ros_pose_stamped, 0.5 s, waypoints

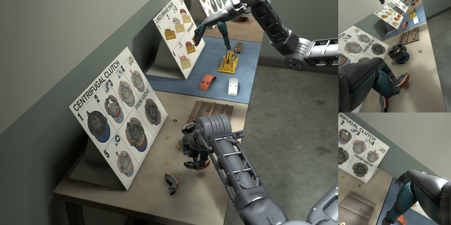R 573 -275 259, 0 0 -100, 100 0 0, 96, tips 15 -12 123, 21 106 124, 4 106 125, -13 107 122. L 499 141 57, 0 1 -100, -64 77 0, 5, tips 15 -33 124, 16 -61 125, 7 -44 69, -10 -41 60. Base. Camera 290 990 802, 28 -79 -55, -94 -34 1
right_pose: {position: {x: 0.5731, y: -0.2754, z: 0.2592}, orientation: {x: 0.707, y: 0.707, z: 0.000, w: 0.000}}
right_gripper: {position: 0.0960}
right_thumb: {thumb_x: 0.0149, thumb_y: -0.0120, thumb_z: 0.1231}
right_index: {index_x: 0.0211, index_y: 0.1056, index_z: 0.1242}
right_middle: {middle_x: 0.0039, middle_y: 0.1063, middle_z: 0.1253}
right_ring: {ring_x: -0.0126, ring_y: 0.1067, ring_z: 0.1216}
left_pose: {position: {x: 0.4990, y: 0.1410, z: 0.0575}, orientation: {x: -0.341, y: 0.940, z: 0.002, w: 0.002}}
left_gripper: {position: 0.0047}
left_thumb: {thumb_x: 0.0153, thumb_y: -0.0327, thumb_z: 0.1237}
left_index: {index_x: 0.0155, index_y: -0.0611, index_z: 0.1251}
left_middle: {middle_x: 0.0067, middle_y: -0.0437, middle_z: 0.0688}
left_ring: {ring_x: -0.0100, ring_y: -0.0406, ring_z: 0.0603}
base: {forward: 0.0000, left: 0.0000, turn_left: 0.000}

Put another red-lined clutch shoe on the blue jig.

right_pose: {position: {x: 0.5735, y: -0.2758, z: 0.2595}, orientation: {x: 0.707, y: 0.707, z: 0.000, w: 0.000}}
left_pose: {position: {x: 0.5397, y: 0.0755, z: 0.0995}, orientation: {x: 0.045, y: 0.999, z: 0.002, w: 0.002}}
left_gripper: {position: 0.0000}
left_thumb: {thumb_x: 0.0194, thumb_y: -0.0672, thumb_z: 0.1066}
left_index: {index_x: 0.0224, index_y: -0.0268, index_z: 0.1071}
left_middle: {middle_x: 0.0068, middle_y: -0.0437, middle_z: 0.0639}
left_ring: {ring_x: -0.0101, ring_y: -0.0419, ring_z: 0.0562}
